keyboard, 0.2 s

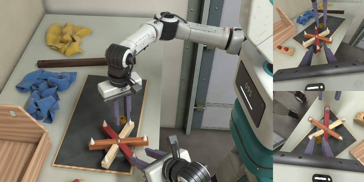R -53 826 776, 0 100 0, -89 0 -46, 27. L 11 836 629, -47 57 67, 82 0 57, 45. Base. Camera 940, 0 67 74, 100 0 0

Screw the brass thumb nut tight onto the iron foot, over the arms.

R> a5 f5 s25 q8 x27 L> a5 f8 w6
